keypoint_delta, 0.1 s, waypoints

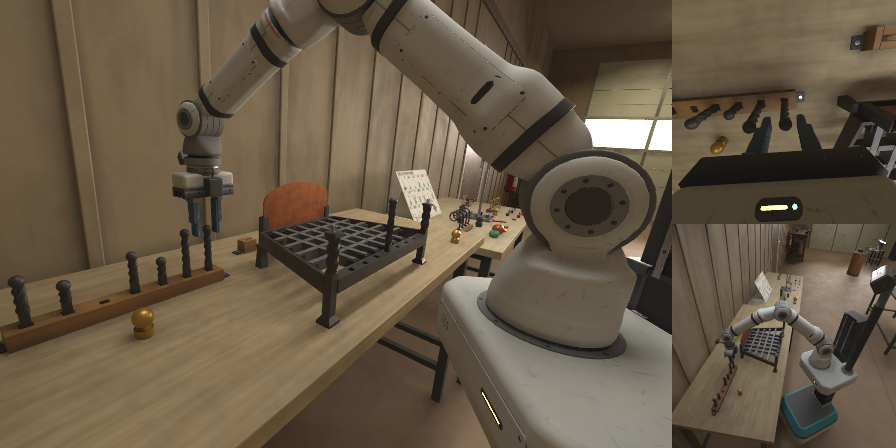R -267 205 655, 1 100 0, 60 -1 80, 36. Base. Camera 329, 2 26 97, 100 -7 0

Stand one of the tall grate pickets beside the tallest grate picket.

R502514502498500499498501498 B500500500
